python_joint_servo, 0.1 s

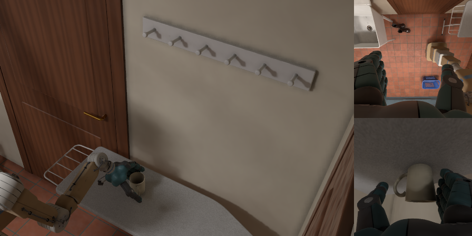R joints 20 3 81 -30 -78 -33, 614 -353 946, 40 -51 -76, 77 63 -1, 141, tips 0 -85 181, 43 83 184, 14 83 184, -14 83 184, -43 83 184. L joints -18 145 47 -34 108 -119, 377 615 1575, 0 0 -100, 0 -100 0, 156, tips 0 97 180, 43 -93 183, 14 -93 183, -14 -93 183, -43 -93 183. Torso joints 703. Camera -400 -1083 2481, 67 35 -66, 49 -87 5
right.servo_j([0.356, 0.053, 1.408, -0.519, -1.353, -0.577])
right.gripper.move(0.141)
right.move_thumb(0.000, -0.085, 0.181)
right.move_index(0.043, 0.083, 0.184)
right.move_middle(0.014, 0.083, 0.184)
right.move_ring(-0.014, 0.083, 0.184)
right.move_little(-0.043, 0.083, 0.184)
left.servo_j([-0.321, 2.537, 0.828, -0.593, 1.885, -2.079])
left.gripper.move(0.156)
left.move_thumb(0.000, 0.097, 0.180)
left.move_index(0.043, -0.093, 0.183)
left.move_middle(0.014, -0.093, 0.183)
left.move_ring(-0.014, -0.093, 0.183)
left.move_little(-0.043, -0.093, 0.183)
torso.move(0.703)

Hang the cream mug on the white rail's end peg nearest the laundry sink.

right.servo_j([0.355, 0.053, 1.410, -0.519, -1.353, -0.578])
right.gripper.move(0.123)
right.move_thumb(0.000, -0.075, 0.180)
right.move_index(0.043, 0.072, 0.184)
right.move_middle(0.014, 0.072, 0.184)
right.move_ring(-0.014, 0.072, 0.184)
right.move_little(-0.043, 0.072, 0.184)
